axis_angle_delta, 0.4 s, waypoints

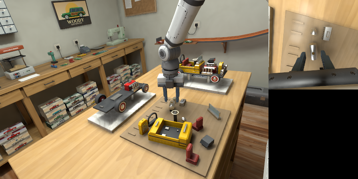R 525 -172 66, 1 0 -100, -94 -34 -1, 41. Camera 213 403 451, 62 -66 -43, -77 -62 -15

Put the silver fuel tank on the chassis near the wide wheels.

position: 0.0 0.0 -3.2; rotation: -0.02 0.36 0.93 0.1
